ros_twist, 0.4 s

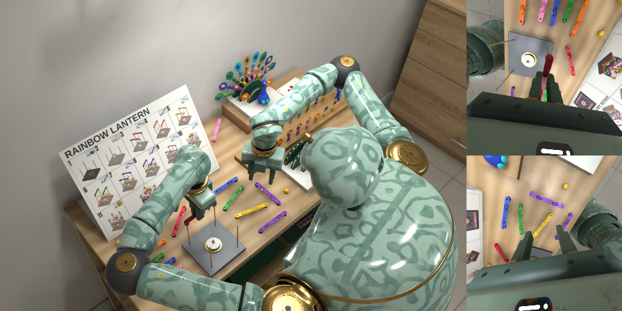R 422 -119 133, 0 0 -100, -90 -43 0, 47. L 477 91 141, -1 0 -100, 99 -15 -1, 11. Base. Camera -29 555 1166, 42 -50 -76, -77 -64 0

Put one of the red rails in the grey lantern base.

right_twist: {linear: {x: 0.000, y: 0.000, z: 0.000}, angular: {x: 0.00, y: 0.00, z: 0.00}}
right_gripper: {position: 0.047}
left_twist: {linear: {x: -0.001, y: -0.001, z: -0.096}, angular: {x: 0.00, y: 0.00, z: 0.00}}
left_gripper: {position: 0.000}
cmd_vel: {linear: {x: 0.000, y: 0.000}, angular: {z: 0.000}}
